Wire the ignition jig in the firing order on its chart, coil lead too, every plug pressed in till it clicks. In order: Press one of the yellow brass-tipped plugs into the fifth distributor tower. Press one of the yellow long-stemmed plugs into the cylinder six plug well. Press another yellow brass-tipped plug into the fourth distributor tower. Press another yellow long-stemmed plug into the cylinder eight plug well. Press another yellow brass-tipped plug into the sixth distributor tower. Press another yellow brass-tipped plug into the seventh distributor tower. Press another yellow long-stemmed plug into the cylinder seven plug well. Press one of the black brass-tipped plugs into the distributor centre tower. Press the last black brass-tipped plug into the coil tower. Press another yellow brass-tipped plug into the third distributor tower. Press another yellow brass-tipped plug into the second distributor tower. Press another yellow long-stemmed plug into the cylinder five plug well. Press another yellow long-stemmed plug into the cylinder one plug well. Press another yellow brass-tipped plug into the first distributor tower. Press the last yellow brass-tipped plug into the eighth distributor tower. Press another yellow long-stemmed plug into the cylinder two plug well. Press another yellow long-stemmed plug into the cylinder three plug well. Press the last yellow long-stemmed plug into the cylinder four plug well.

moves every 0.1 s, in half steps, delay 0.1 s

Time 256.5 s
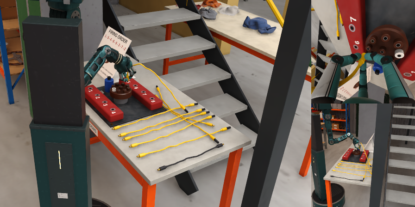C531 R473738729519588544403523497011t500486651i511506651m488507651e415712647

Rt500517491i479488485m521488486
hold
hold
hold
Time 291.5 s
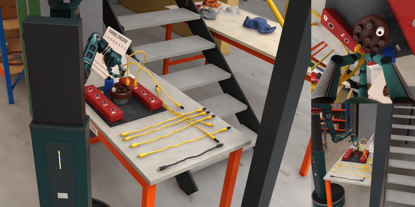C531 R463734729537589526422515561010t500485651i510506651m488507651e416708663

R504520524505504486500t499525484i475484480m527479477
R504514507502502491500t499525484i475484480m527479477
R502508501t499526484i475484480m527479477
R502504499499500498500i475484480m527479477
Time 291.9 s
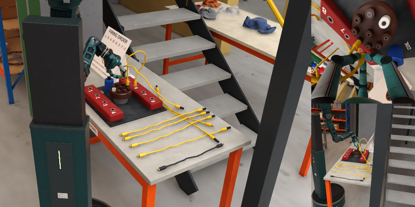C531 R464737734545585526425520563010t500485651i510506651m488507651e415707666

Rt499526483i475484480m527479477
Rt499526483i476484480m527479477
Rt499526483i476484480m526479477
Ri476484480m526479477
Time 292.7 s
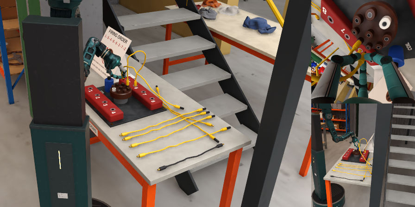C531 R464738734546585526425521563010t500485651i510506651m488507651e415707666

Rt499526483i476484480m526479477
R500500500499502502500t499526483i476484481m526479477
R502506501488504511500t499526483i476484481m526478477
R505512505480506520500t499525484i476484481m526478477
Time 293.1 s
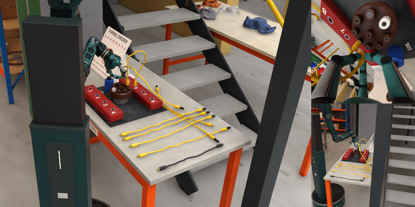C531 R464738734545586525426520564010t500485651i510506651m488507651e415707667

R505516505480506520500t499525484i476484481m526478477
R503516503485504514500t499526483i476484481m526478477
R500514500t499526483i477484481m526478477
R498512499499500502500t499526483i477484481m526478477
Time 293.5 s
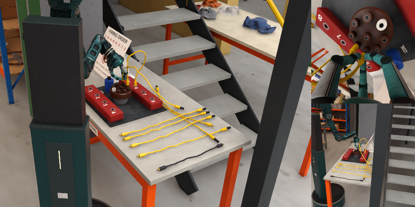C531 R465741735535593513425519564010t500485651i510506651m488507651e418704674

R498510499t499525483i477484481m526478477
R500508500t499525484i477484482m526478477
R500508500t499525484i477484482m526478477
Rt499525484i477484482m526478477
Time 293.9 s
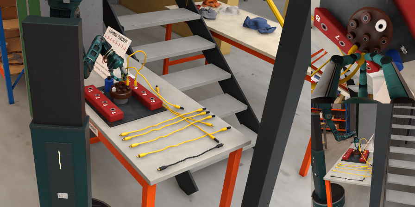C531 R465743734535593513425519564010t500485651i510506651m488507651e419704675

Rt499525484i477484482m526478477
Rt499525484i477484482m526478477
Rt499525484i477484482m526478477
R502504501t499525484i478484482m526478477
R503506503t499525484i478484482m526478477
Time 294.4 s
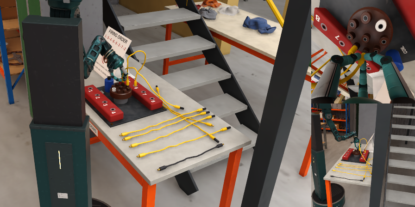C531 R465743734535593513425519564010t500485651i510506651m488507651e419704674

R501506504t499525484i478484482m526478477
R499506504t499525484i478484482m526477477
R497504503t499525484i478484483m526477477
R496504499t499525484i478484483m526477477
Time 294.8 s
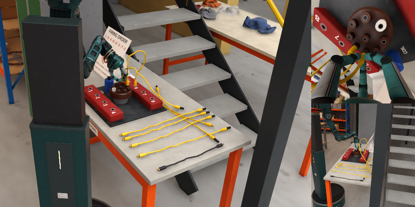C531 R465743735534593513425519564010t500486651i510506651m488507651e419704675

R495504497t499525484i478484483m526477477
R497504497t499525484i478484483m526477477
R498504494t499525484i478485483m526477477
R501504496t499525484i478485483m526477477
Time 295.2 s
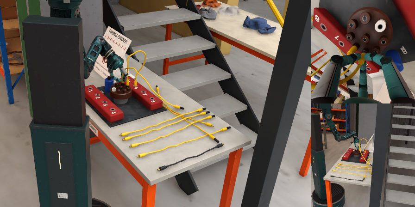C531 R465743734535593513425519564010t500486651i510506651m488507651e418704674

R503504497t499525484i479485483m526477477
R504506499t499525484i479485483m526477477
R505506503t499526483i479485483m526477477
R503506503t499526484i479485484m526477477
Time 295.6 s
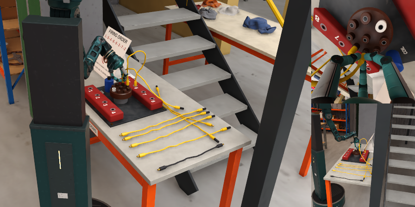C531 R465744734535593513425519564010t500486651i510506651m488507651e419704674

R501506502t499525484i479485484m526477477
R498506501t499525484i479485484m526477477
Rt499525484i479485484m526477477
Rt499525484i479485484m526477477
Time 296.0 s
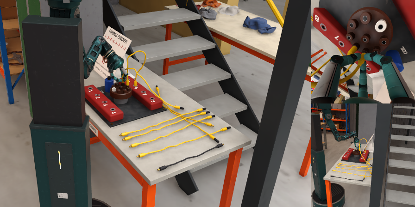C531 R465744734535593513425519564010t500486651i510506651m488507651e419704674

Rt499525484i479485484m526477477
R500506500t499525484i479485484m526476477
R500508500t499525484i479485484m526476477
R500510500t499525484i479485484m526476477
R500514500t499525483i480485484m526476476
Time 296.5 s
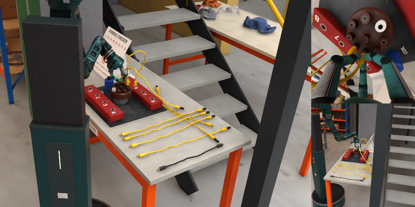C531 R465744734535593513425519564010t500486651i510506651m488507651e419704674

R500520500t499525483i480485484m525476476
R500524500t499525484i480485485m525476477
R500526500t499525484i480485485m524477478
R500526500t499525484i480485485m524477478
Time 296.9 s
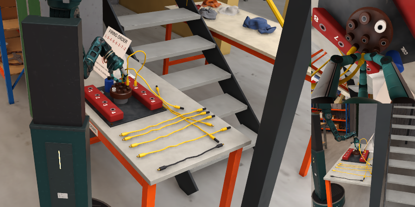C531 R465745734535593514426519564010t500485650i510506650m488507650e418704674

R500524500t500524486i472484477m529483477
R500526500
hold
hold
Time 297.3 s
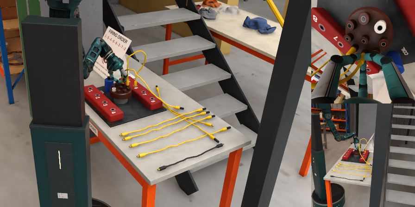C531 R465745734535592514426519564009t500485650i510505650m488507650e418704674

R501516502t500517491i480488486m522487486
R500508500t500505498i494496497m507496497
R500504500t500499500i501500500m500500501
R500502500t500499500m499500500
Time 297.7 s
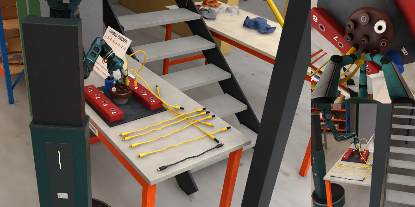C531 R465745734535593513425519564010t500485651i510506650m488507651e418704674

R500500500t500499499i501501499m499501499
R500496500t500499499i502501500m498501499
R493486498t500499499i502501500
R486474495t500498500i502501500m498501500
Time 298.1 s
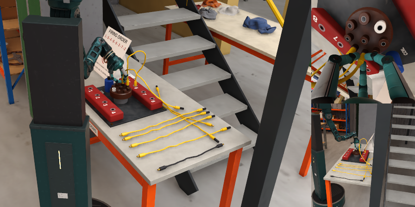C531 R465745734534593513425519564015t500482651i511507650m486508651e418704674

R477462490500498500500t500498500i502501500
R471454485500492500500i503502500m498501500
R475454469498480499500t500499501i505503501m497502501
R488458454495468495500t500498502i505503502
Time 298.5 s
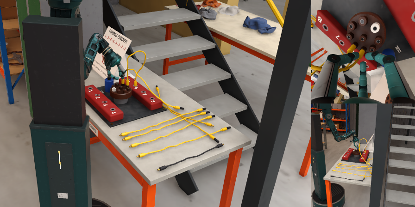C531 R461738733534593514424519562020t500480651i514508650m484509651e417705672

R510462437492464494500i504502502m497502502
R533464429490464492500t500498501i503502501m498501501
R558464429489466490500
R579466438490466486500
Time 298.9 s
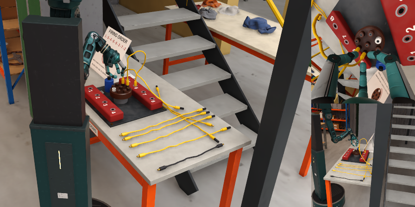C531 R462729721534593517412524541028t500478652i519511652m481511652e415709660

R592470449490468484500
R598474458489470482500
R602476465489470480500
R604480473488470478500
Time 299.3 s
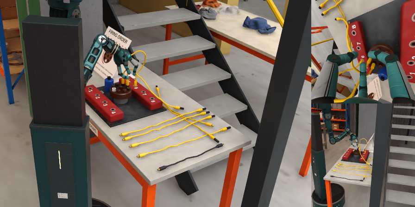C531 R480723710538590519408535518029t500477653i520512652m480511652e416710651

R608484480488472476500
R610488486488474476500
R610492492488476476500
R608494494489478474500
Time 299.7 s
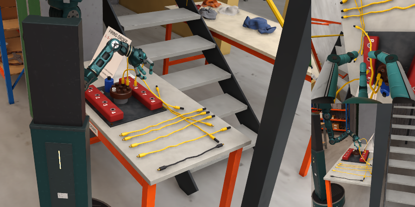C531 R502719705548586520413549495029t500477653i520512652m480511652e420710650

R598498497490480476500
R584500497492484479500
R564500498494488485500
R546500500497490488500
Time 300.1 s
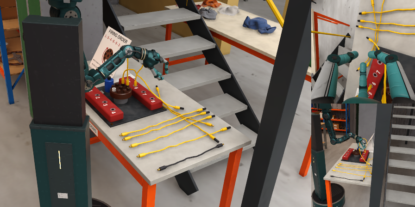C531 R523718704558579520424561479029t500477653i520512652m480511652e427709652

R523500502498494492500
hold
hold
hold
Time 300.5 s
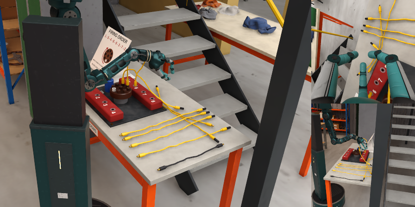C531 R529718704561576522428565475029t500477653i520512652m480511652e429708653

hold
hold
R500504500
R500514500e500514500
R500530500e500530500
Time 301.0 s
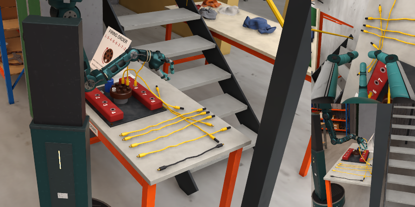C531 R529718704561576522428565475029t500477653i520512652m480511652e429708652

R500544500e500542500
R500552500e498544499
R500552500e498544499
R500546500e500544500
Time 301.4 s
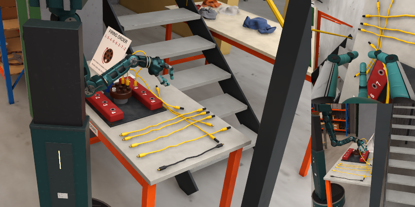C531 R529728704561576522428565475029t500477653i520512652m480511652e429716652

R500544500e500544500
R500544500e500544500
R500544500e500544500
R500542500e500544500
